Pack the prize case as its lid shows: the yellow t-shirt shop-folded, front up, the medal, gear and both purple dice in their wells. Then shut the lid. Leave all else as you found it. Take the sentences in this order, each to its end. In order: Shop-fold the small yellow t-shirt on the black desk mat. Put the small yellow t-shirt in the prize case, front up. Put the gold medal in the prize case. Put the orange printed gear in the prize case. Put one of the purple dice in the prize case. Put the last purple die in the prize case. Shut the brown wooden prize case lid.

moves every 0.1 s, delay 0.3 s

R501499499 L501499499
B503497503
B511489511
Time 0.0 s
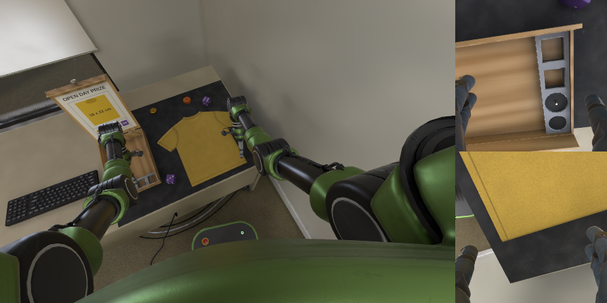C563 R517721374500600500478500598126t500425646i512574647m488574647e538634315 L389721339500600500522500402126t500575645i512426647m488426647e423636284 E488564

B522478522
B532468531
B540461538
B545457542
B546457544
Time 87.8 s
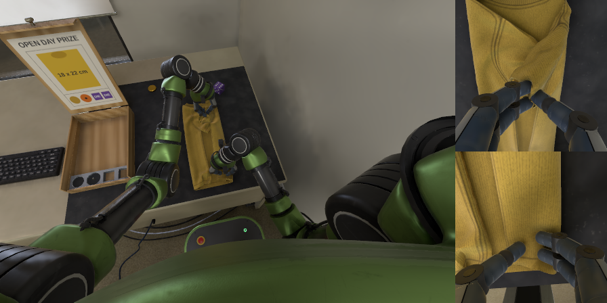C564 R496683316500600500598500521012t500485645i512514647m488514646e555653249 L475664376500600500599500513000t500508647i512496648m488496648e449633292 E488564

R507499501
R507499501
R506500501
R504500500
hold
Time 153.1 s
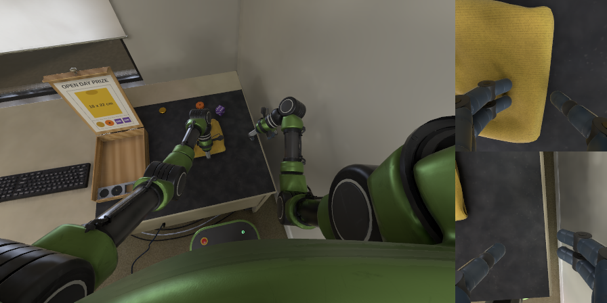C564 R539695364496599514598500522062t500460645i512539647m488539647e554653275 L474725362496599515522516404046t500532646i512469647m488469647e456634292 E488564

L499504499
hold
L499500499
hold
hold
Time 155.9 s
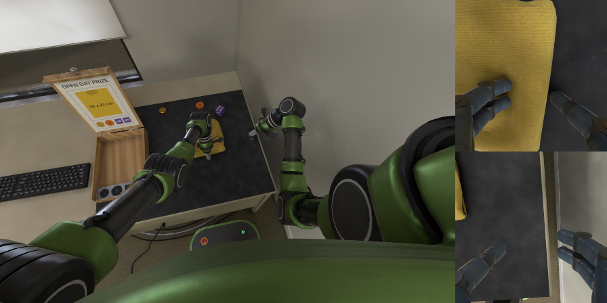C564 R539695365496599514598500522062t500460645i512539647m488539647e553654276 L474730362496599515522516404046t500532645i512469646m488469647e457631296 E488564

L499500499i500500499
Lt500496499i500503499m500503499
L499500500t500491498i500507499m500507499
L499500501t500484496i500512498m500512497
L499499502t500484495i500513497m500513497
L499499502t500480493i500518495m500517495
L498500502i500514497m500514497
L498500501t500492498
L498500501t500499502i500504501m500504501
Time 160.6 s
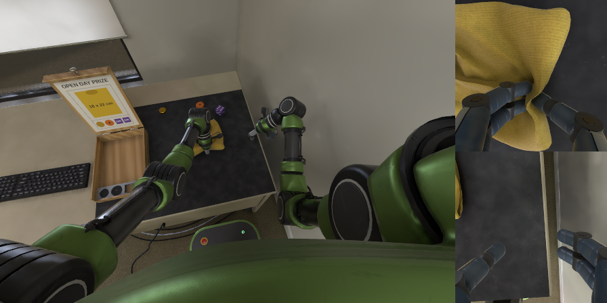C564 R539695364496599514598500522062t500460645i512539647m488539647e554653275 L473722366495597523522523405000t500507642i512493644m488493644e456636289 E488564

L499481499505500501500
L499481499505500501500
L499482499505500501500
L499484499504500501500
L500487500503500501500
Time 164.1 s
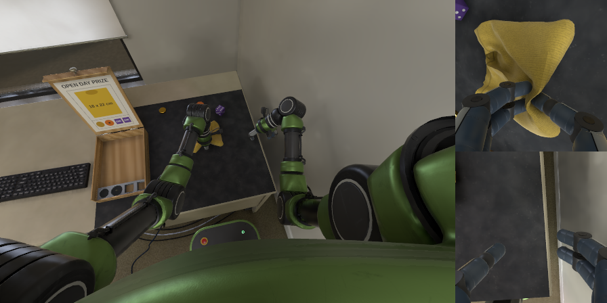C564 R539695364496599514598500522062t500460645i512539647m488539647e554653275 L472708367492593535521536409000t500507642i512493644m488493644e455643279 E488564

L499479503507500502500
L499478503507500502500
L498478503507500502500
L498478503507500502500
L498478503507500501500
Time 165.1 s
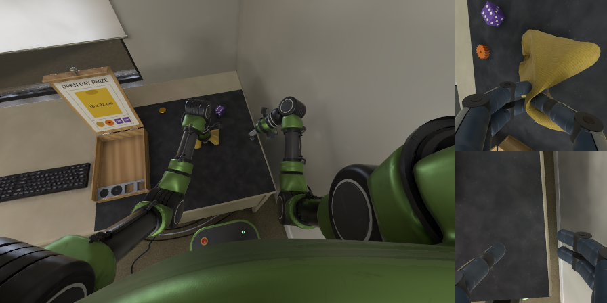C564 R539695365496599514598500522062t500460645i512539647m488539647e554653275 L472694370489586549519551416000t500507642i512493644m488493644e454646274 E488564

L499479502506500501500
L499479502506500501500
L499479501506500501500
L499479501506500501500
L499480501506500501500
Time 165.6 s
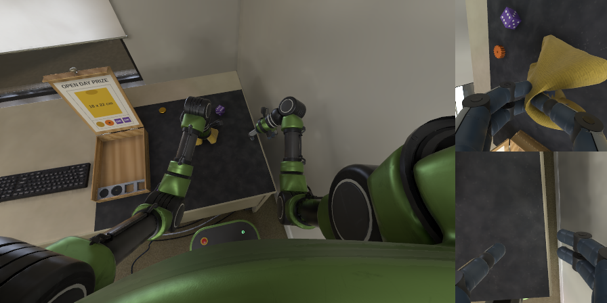C564 R539695365496599514598500522062t500460645i512539647m488539647e554653275 L471686372487581557518559421000t500507642i512493644m488493644e454647271 E488564

L499483501505500501500
L499485501504500501500
L499487500503500501500
L499489500503500501500
L499492500
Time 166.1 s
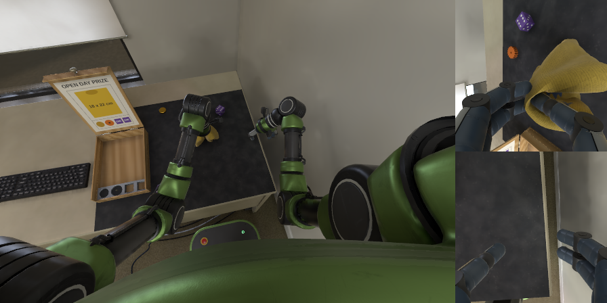C564 R539695365496599514598500522062t500460645i512539647m488539647e554653275 L471679373486577563517564425000t500507642i512492644m488493644e455647270 E488564

hold
hold
L500498499501500500500
hold
hold
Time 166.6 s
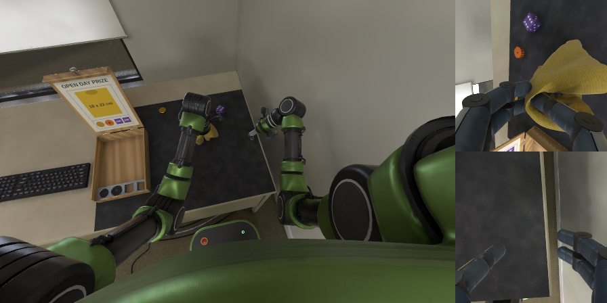C564 R539695365496599514598500522062t500460645i512539647m488539647e554653275 L471675373485575565517567427000t500507642i512492644m488493644e455647270 E488564

hold
hold
hold
hold
hold
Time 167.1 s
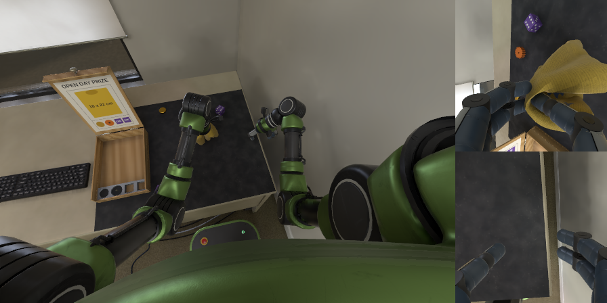C564 R539695365496599514598500522062t500460645i512539647m488539647e554653275 L471675373485574565517567428000t500507642i512492644m488493644e455647270 E488564

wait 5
L499499498500498500500
L498499498500496500500
L497498498500493500500
L496498498500491500500
L494498498500488499500
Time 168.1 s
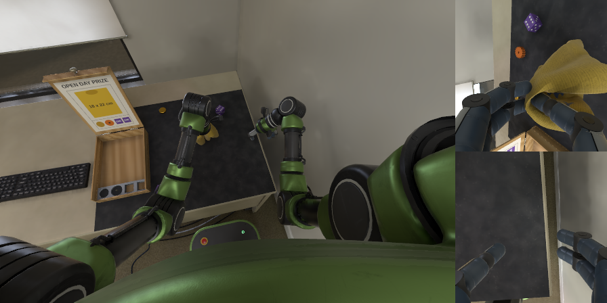C564 R539695365496599514598500522062t500460645i512539647m488539647e554653275 L471675373484574565518567428000t500507642i512492644m488493644e455647270 E488564

L493498498499485499500
L492498497499482499500
L491497497499481500500
L490497497499480500500
L490497498499480500500
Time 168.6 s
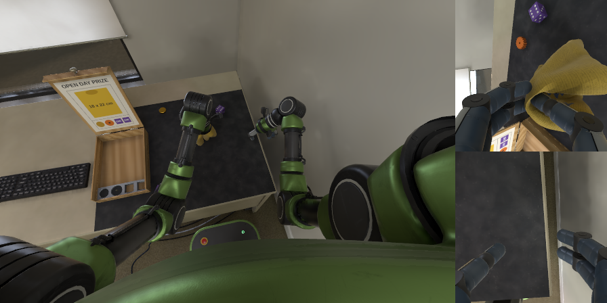C564 R539695365496599514598500522062t500460645i512539647m488539647e554653275 L469675373476575562528567431000t500507642i512492644m488493644e455647270 E488564

L489497498499480499500
L489497498500480499500
L488497498500479499500
L488497498500479500500
L487496498499479500500
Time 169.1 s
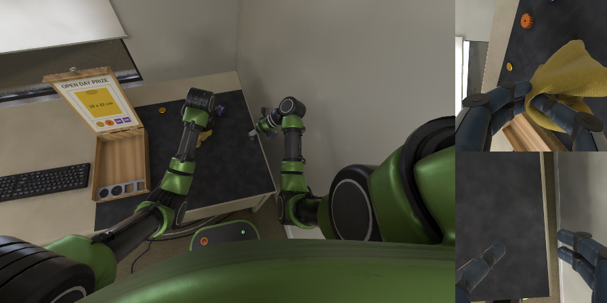C564 R539695365496599514598500522062t500460645i512539647m488539647e553653275 L465674372460576552547565440000t500507642i512493644m488493644e456645274 E488564

L487496498499480499500
L486496498499480498500
L486496498499480497500
L485495498499480496500
L484496498499480494500
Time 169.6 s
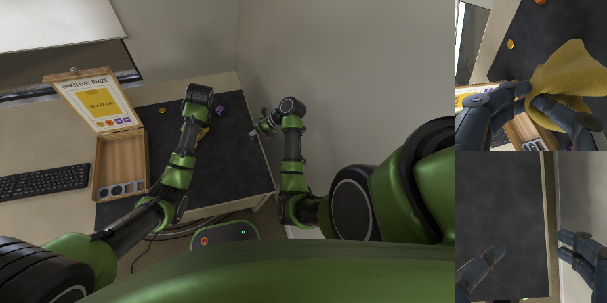C564 R539695365496599514598500522062t500460645i512539647m488539647e554653275 L460673371449576540560565453000t500507642i512493644m488493644e457644277 E488564

L484495498499480493500
L483495498499480493500
L483494498499480493500
L482494498499480493500
L482494499499479492500
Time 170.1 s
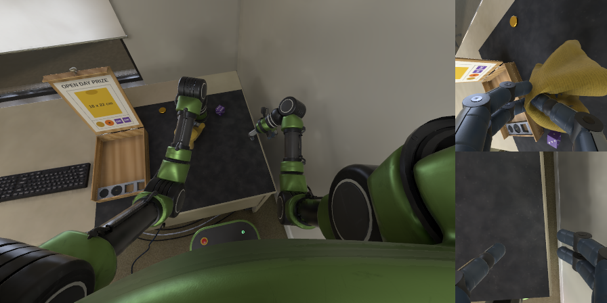C564 R539695365496599514598500522062t500460645i512539647m488539647e554653275 L454672371446581523576559472000t500507642i512493644m488493644e454641281 E488564

L481494499498479492500
L480494498498480492500
L480494498498480493500
L480494498499481493500
L481494499499481493500
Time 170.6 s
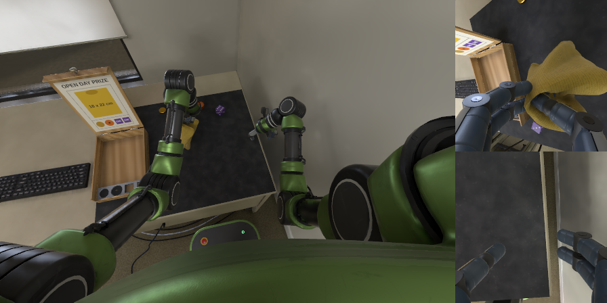C564 R539695364496599514598500522062t500460645i512539647m488539647e554653275 L448670370449586509585551491000t500507642i512493644m488493644e452640285 E488564

L482495498499483494500
L484495498499486495500
L488496498500489496500
L491496499500492497500
L494497499
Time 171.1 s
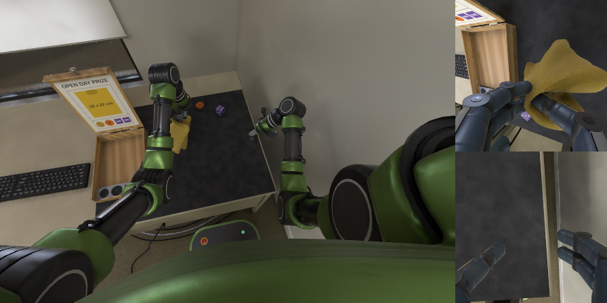C564 R539695364496599514598500522062t500460645i512539647m488539647e554653275 L441668369457590494589543513000t500507642i512493644m488493644e446638288 E488564

L496498499500497499500
hold
hold
L500499499
hold
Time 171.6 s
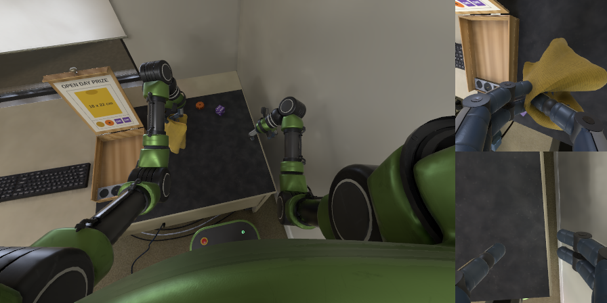C564 R539695364496599514598500522062t500460645i512539647m488539647e554653275 L438668369460591491589541520000t500507642i512493644m488493644e445637289 E488564

hold
L498499498500499500500
L496498498501497499500
L493498498501495498500
L491497498502494498500
L489497498502492497500
L487496497503491497500
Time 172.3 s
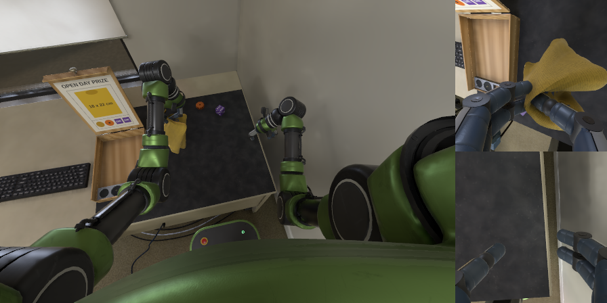C564 R539695364496599514598500522062t500460645i512539647m488539647e554653275 L437667369461592491589540522000t500507642i512493644m488493644e444637288 E488564

L484496497503488496500
L482495497504487496500
L479495496504485495500
L477495496504484494500
L476495496505483494500
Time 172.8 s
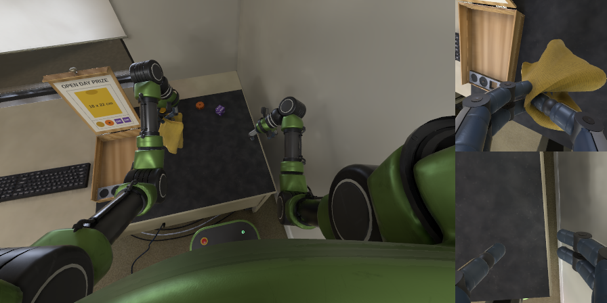C564 R539695364496599514598500522062t500460645i512539647m488539647e554653275 L433666369466593490587536533000t500507642i512493644m488493644e442638288 E488564

L475495496505483494500
L474495495505482494500
L474495496505482494500
L474495495505482494500
L474496495505482494500
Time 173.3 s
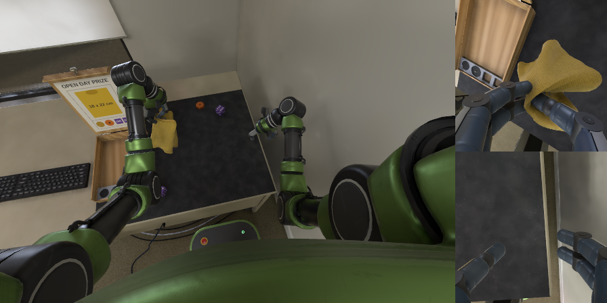C564 R539695364496599514598500522062t500460645i512539647m488539647e554653275 L424665367476596489579526555000t500507642i512493644m488493644e436639285 E488564

L474496495505482494500
L473497495505482494500
L473497495505482494500
L473497495505482494500
L473497495505482494500
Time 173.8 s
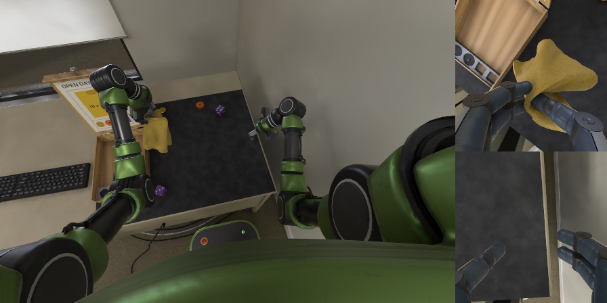C564 R539695364496599514598500522062t500460645i512539647m488539647e554653275 L415664366486598490567517572000t500507642i512493644m488493644e432640283 E488564

L473498495505482494500
L473499495506483495500
L473499494507484497500
L473499494508485498500
L473499494509486499500
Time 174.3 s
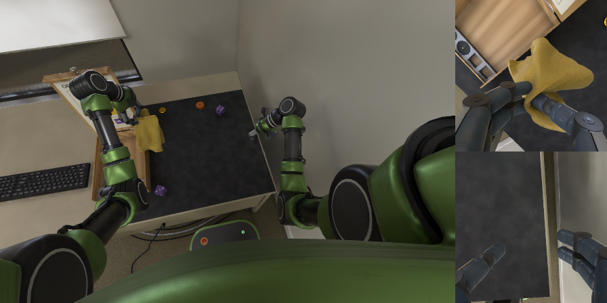C564 R541695361497599514598500519062t500460645i512539647m488539647e553654272 L407663366495600495552507585000t500507642i512493644m488493644e427642280 E488564

L473499494509486499500
L473499494509486499500
L473499494509486499500
L472499494509485499500
L472500493508485499500
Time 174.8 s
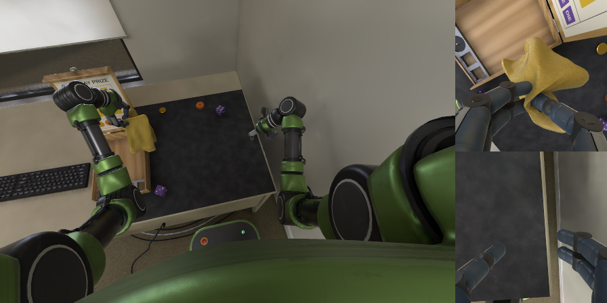C564 R541695361497599514598500519062t500460645i512539647m488539647e553654272 L397663365499600505534496594000t500507642i512493644m488493644e424644274 E488564

L472500493508485499500
L472500493508486499500
L472500493509486499500
L472499494509486499500
L473499494509486499500
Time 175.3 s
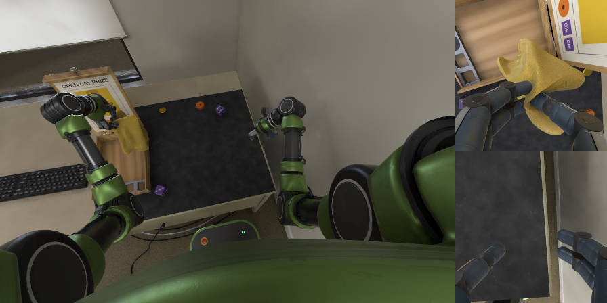C564 R541695361497599514598500519062t500460645i512539647m488539647e553654272 L386663363499599515515485598000t500507642i512493644m488493644e423646269 E488564

L474500494508487500500
L476501494507488500500
L478500495507489500500
L480500495506490500500
L483500496505491499500
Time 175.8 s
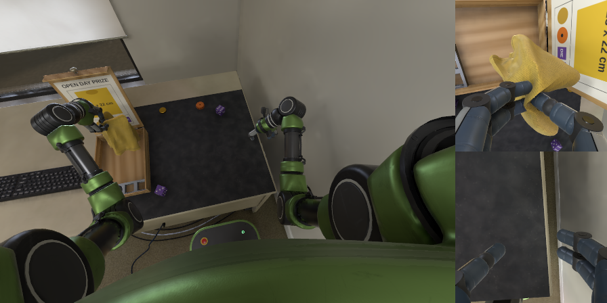C564 R541695362497599514598500519062t500460645i512539647m488539647e553654272 L375664362497597526497474597000t500507642i512493644m488493644e422648265 E488564

L486500496504492499500
L489500497504494500500
L492500497503495500500
L495499498
hold
